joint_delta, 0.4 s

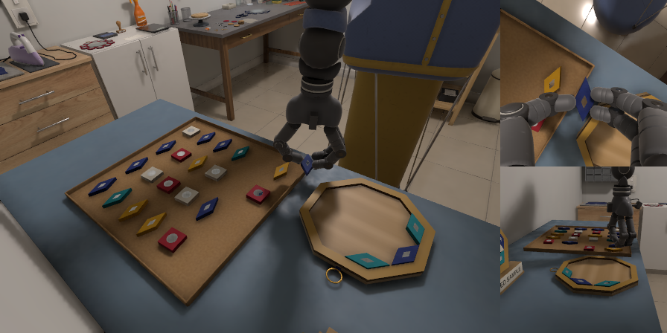R joints 110 34 -121 125 -66 3 70, 611 -150 52, 0 -1 -100, -28 96 -1, 20, tips 0 -23 159, 15 19 159, -15 21 161. Torso joints 639. Camera 1103 -26 461, -67 -38 -64, -46 89 -5

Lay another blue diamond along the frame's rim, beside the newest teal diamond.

R492418521476511510399485t500504498i500498499m500496498
